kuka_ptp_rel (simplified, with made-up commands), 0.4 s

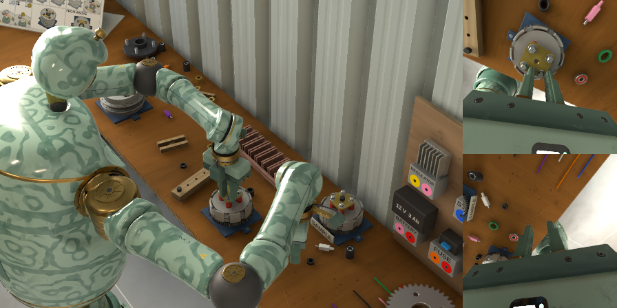R joints 107 82 -96 118 -124 111 44, 401 -403 151, -1 0 -100, -71 -71 0, 26. L joints 90 -8 -88 81 117 -113 -37, 416 -118 97, 1 0 -100, 28 -96 0, 20. Torso joints 287. Base. Camera -287 -1234 1363, 41 64 -65, 82 -57 -4

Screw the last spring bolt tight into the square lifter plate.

L: PTP_REL {A1 6.24, A2 -0.02, A3 -6.67, A4 -0.08, A5 3.00, A6 9.26, A7 43.80}
